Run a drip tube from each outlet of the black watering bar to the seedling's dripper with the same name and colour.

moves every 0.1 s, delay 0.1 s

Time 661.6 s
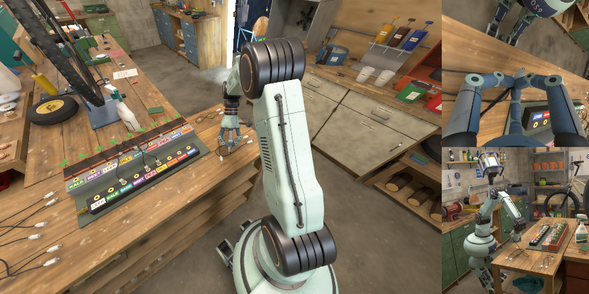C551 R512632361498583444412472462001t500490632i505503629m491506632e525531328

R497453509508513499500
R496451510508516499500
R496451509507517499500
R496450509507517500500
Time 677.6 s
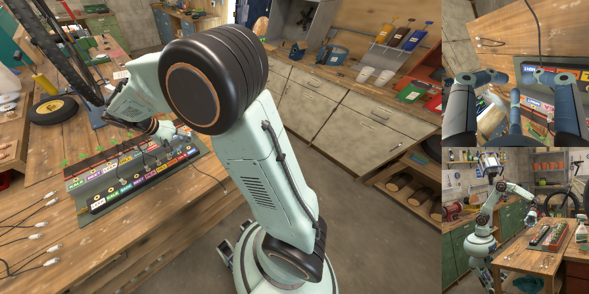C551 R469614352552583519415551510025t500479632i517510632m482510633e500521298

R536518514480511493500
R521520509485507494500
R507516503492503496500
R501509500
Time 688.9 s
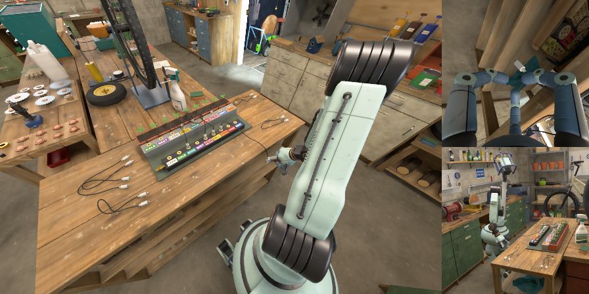C551 R574669365471587540446451569025t500479632i517510632m482510633e569531325

R488520506505498502500
R488518509504499502500
R489513510
R492507508
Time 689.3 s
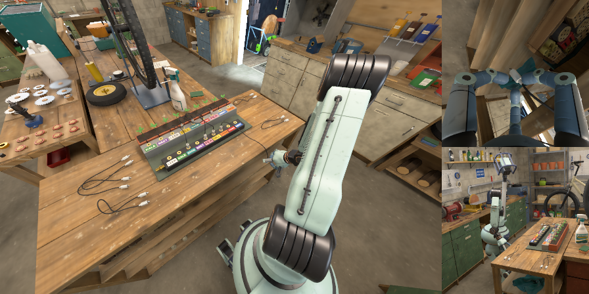C551 R569676369468584544447445564025t500479632i517510632m482510633e571538331

R495503506501500500500
hold
R499500501
hold
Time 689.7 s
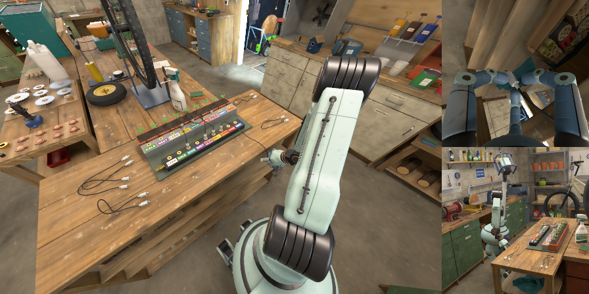C551 R567677371468583545447445564025t500479632i517510632m482510633e570540334

Rt500506500i496498500m505498500
hold
Ri496498500m505498500
Rt500504500i496498500m504497500
Rt500504500i496498500m504497500
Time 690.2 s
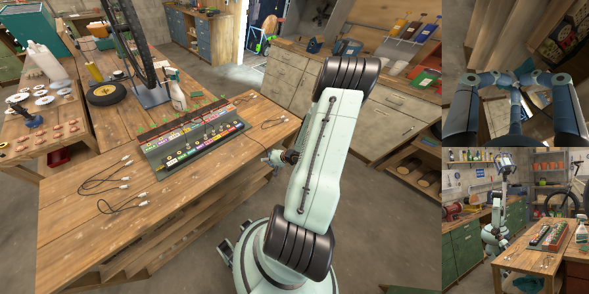C551 R567677371468583545447445564014t500485633i513508632m487508633e570540334

Rt500504500i496498500m504497500
Rt500504500i496497500m505497500
Rt500499500i500499500m501500499
Rt500502498i495497496m505498496
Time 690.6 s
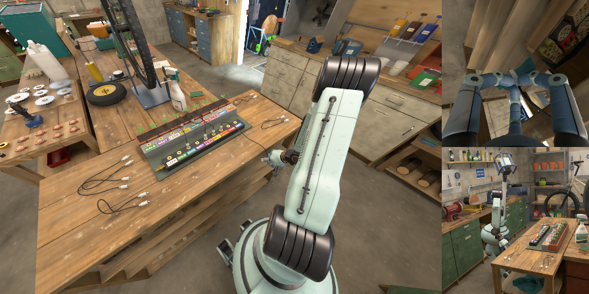C551 R567677371468583545447445564008t500489633i511507634m490505634e570540334

Rt500505496i491495492m509495492
Rt500508494i488494490m512494490
hold
hold
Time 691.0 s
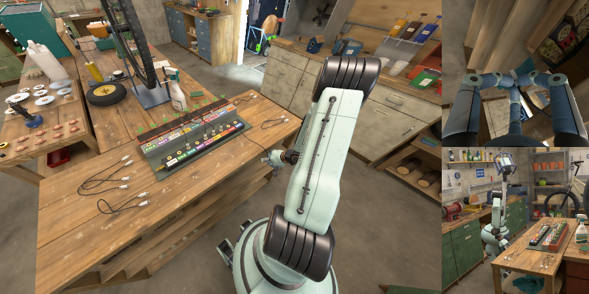C551 R567677371468583545447445564007t500489632i511506633m490505633e570540334

hold
Rt500507496
Ri488493490
hold
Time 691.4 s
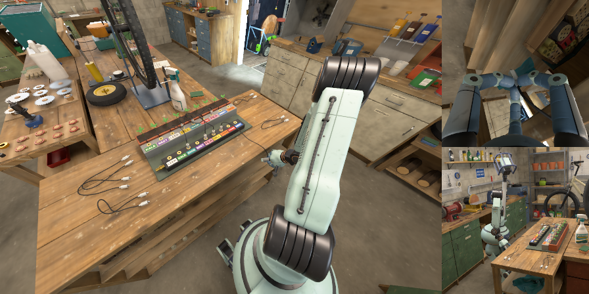C551 R567677371468583545447445564007t500489631i511506633m490506633e570540334

R501499500
R501499499
R502498497
R506494493
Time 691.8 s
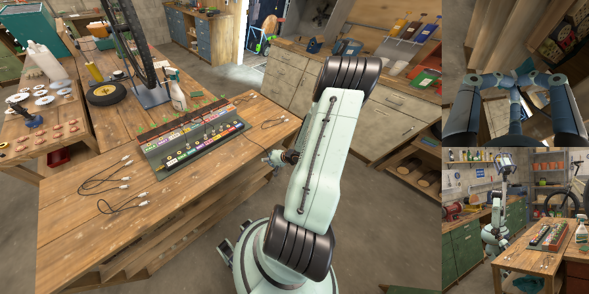C551 R567677370468583545447445564007t500489631i511506633m490505633e570540333

R511488487
R514484482t500506497i487493490m513494490
R516482480
R515484482
